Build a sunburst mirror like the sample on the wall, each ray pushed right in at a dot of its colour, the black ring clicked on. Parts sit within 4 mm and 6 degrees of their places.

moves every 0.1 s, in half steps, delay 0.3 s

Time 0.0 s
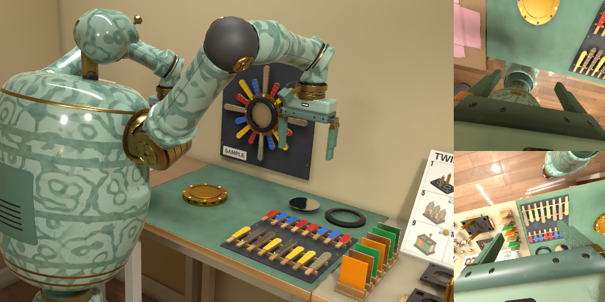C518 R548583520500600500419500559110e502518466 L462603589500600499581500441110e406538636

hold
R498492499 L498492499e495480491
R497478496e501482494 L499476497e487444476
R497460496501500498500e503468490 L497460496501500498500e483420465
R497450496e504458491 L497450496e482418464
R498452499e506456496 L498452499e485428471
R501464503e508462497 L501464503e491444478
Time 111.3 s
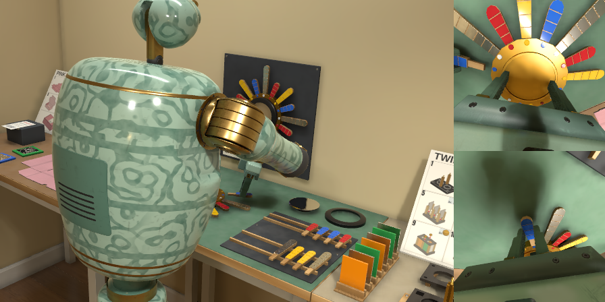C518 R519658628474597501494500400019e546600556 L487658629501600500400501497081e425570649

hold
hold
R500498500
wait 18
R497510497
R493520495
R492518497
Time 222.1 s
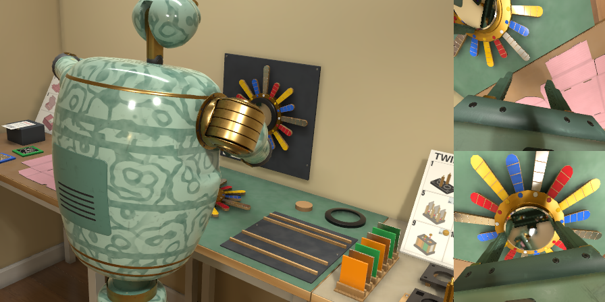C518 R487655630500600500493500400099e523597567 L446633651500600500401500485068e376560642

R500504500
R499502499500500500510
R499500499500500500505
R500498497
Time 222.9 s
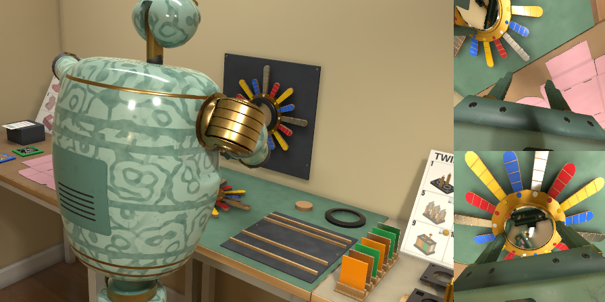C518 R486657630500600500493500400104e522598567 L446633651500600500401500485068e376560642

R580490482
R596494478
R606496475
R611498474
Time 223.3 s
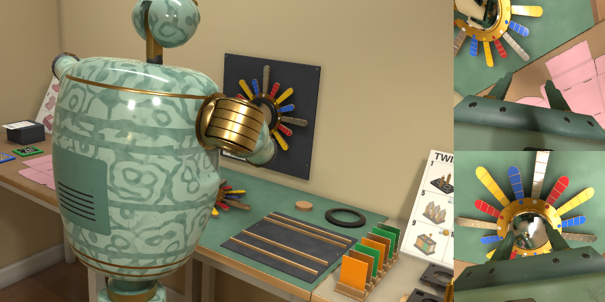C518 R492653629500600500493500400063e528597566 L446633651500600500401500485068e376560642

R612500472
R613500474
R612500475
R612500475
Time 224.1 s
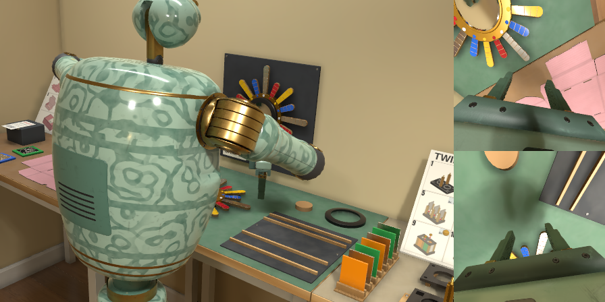C518 R537652618500600500493500400063e556598548 L446633651500600500401500485068e376560642

R612500475
R611498474
R613498474
R611500474
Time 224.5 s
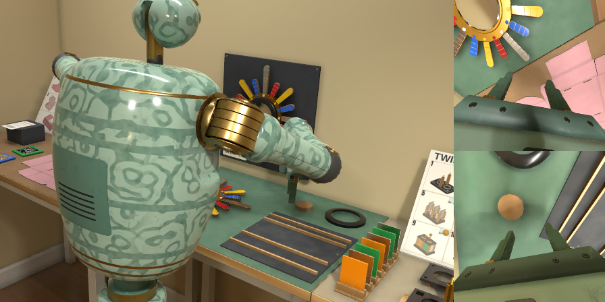C518 R560652612500600500493500400063e564596540 L446633651500600500401500485068e376560642

R602508476
R592516480501500499500
R572520484
R550520487
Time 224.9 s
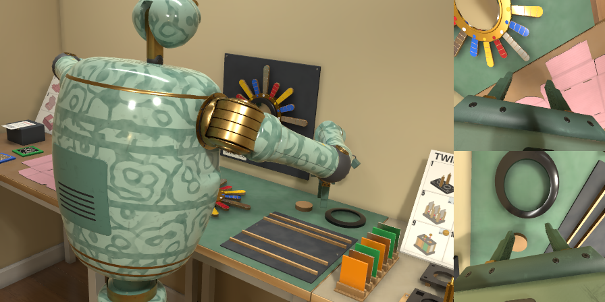C518 R584653606499600499493499400063e568594536 L446633651500600500401500485068e376560642

R526512493
hold
hold
hold
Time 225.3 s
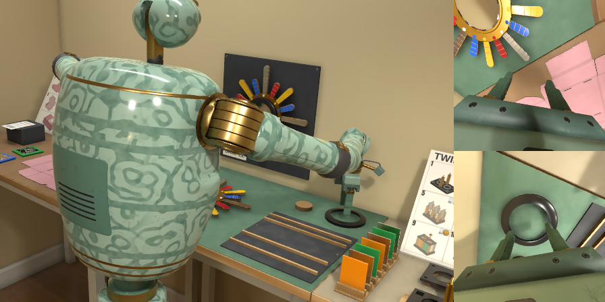C518 R599656602499600500493500400063e568592538 L446633651500600500401500485068e376560642

hold
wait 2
R497512500
R494524500
R494526500
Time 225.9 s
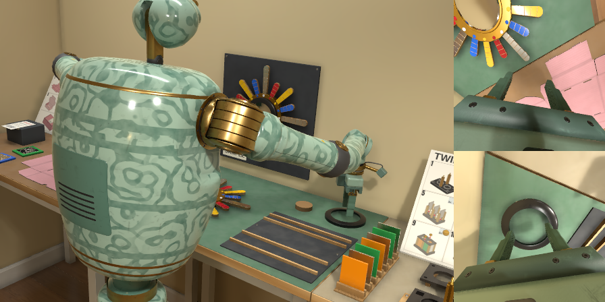C518 R601657602500600500493500400063e568592538 L446633651500600500401500485068e376560642

R497516500
R500508500
R500504500500500500511
hold
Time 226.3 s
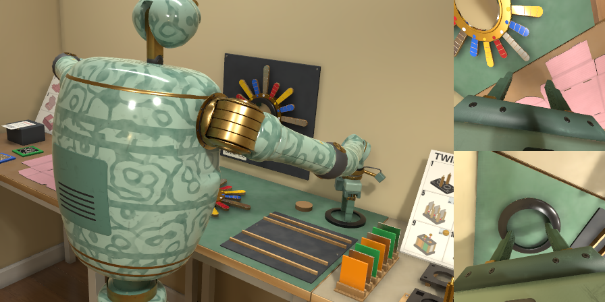C518 R600661602500600500493500400063e566593539 L446633651500600500401500485068e376560642

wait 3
R500494500
R500486500500500500511
R500472500
R494460500
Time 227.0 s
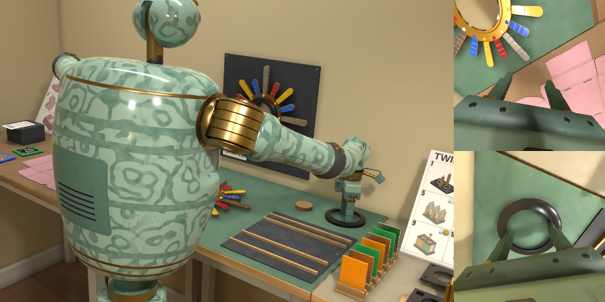C518 R600662602500600500493500400071e566593540 L446633651500600500401500485068e376560642

R474454504
R450456510
R421472517e506504486
R403488520e500508494
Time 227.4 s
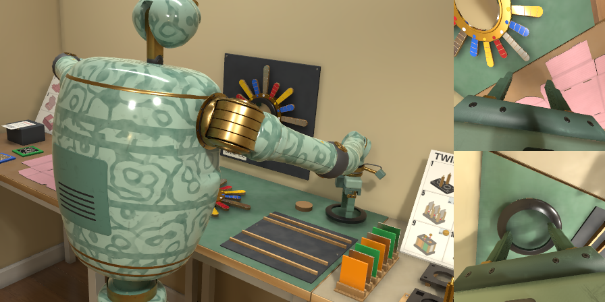C518 R600657603500600500493500400073e567592538 L446633651500600500401500485068e376560642

R391498522
R385500525
R384500526
R387500526
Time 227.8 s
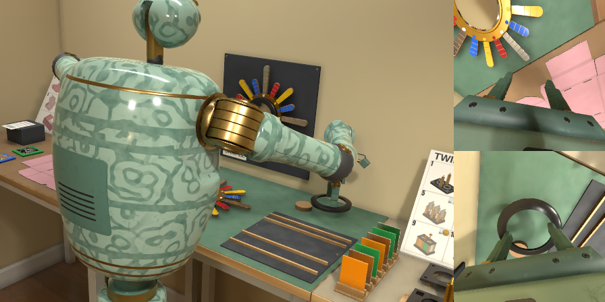C518 R585651606500600500493500400073e569593535 L446633651500600500401500485068e376560642

R388500525
R387500526
R385500525
R385498525
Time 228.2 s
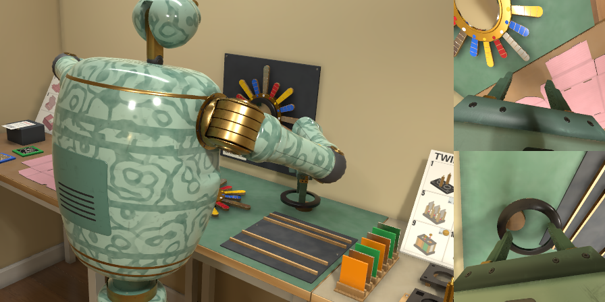C518 R562651612500600500493500400073e565596539 L446633651500600500401500485068e376560642

R388498525
R388498525
R388498525
R388498525
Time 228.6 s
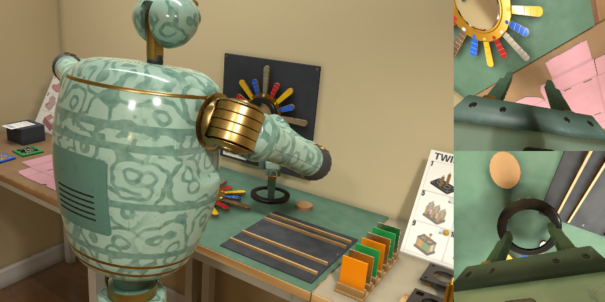C518 R538651617500600500493500400073e557597548 L446633651500600500401500485068e376560642

R388498525
R388500525
R397504523
R408506520
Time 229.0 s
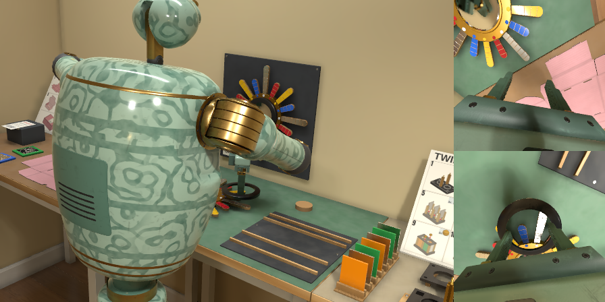C518 R515651623500600500493500400073e545597557 L446633651500600500401500485068e376560642

R428506516
R447506510
R474504504
hold
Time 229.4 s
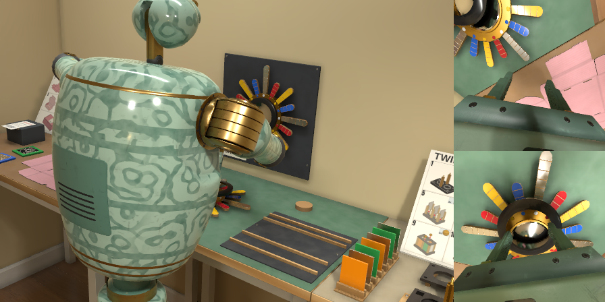C518 R494652629500600500493500400073e530596566 L446633651500600500401500485068e376560642

hold
hold
hold
hold
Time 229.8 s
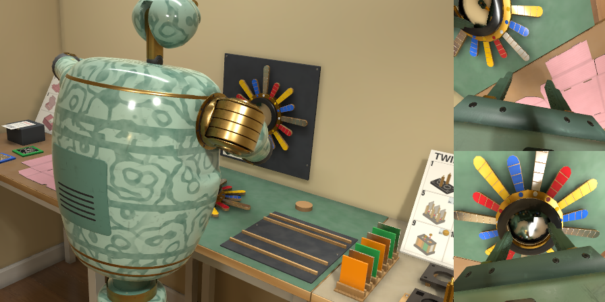C518 R487653630500600500493500400073e523596568 L446633651500600500401500485068e376560642

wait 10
R500506500
R500512500
R499512499
R499508499
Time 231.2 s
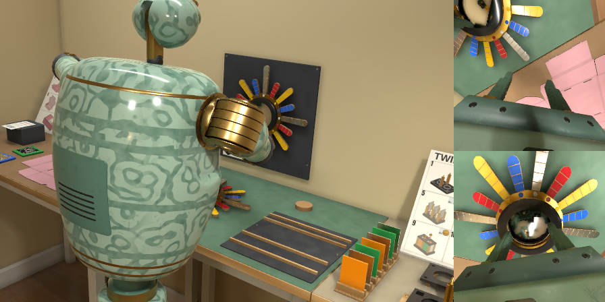C518 R487653630500600500493500400073e524596568 L446633651500600500401500485068e376560642

R501506499
R501504499
R500504500
R500506500
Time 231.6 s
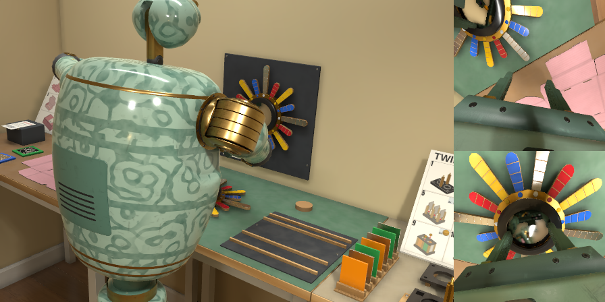C518 R486656630500600500493500400073e523597567 L446633651500600500401500485068e376560642

R499508499
R500510497
R500514497
R501518499
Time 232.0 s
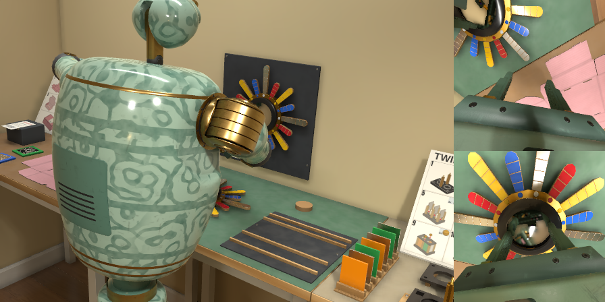C518 R487657630500600500493500400073e522597567 L446633651500600500401500485068e376560642

R501522499
R501524499
hold
hold
hold
